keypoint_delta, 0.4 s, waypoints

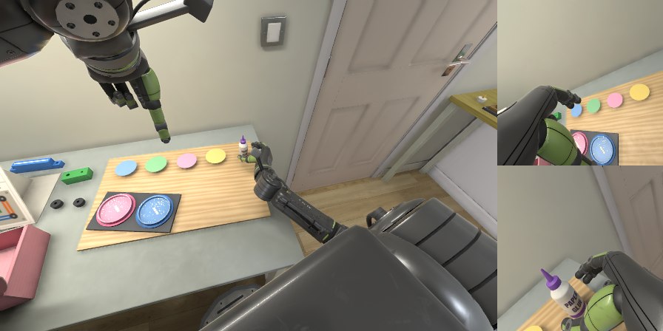R -2 528 506, -64 42 64, 70 -2 71, 60, tips 15 9 125, 24 84 126, 6 84 125, -10 40 66, -22 39 60. L -168 213 291, 0 100 0, 50 0 -87, 96, tips 15 12 123, 24 -105 124, 6 -106 125, -10 -40 66, -21 -39 60. Base. Camera 591, 0 77 64, 100 0 0

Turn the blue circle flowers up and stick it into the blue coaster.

R518493481503499504497499498t500500500i500501500m500500500r500500500l500500500 L500500500t500500500i499500500m500500500r500500500l500500501 B500500500
